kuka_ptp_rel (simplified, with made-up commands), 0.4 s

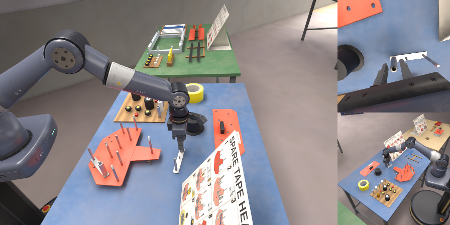R joints 2 74 43 0 63 12, 687 -19 47, 0 0 -100, -24 -97 0, 34. Torso joints 576. Base. Camera 625 -569 625, 4 79 -61, 99 -12 -9

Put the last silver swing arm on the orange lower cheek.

PTP_REL {A1 0.01, A2 1.21, A3 -0.39, A4 0.00, A5 -0.82, A6 -0.01}
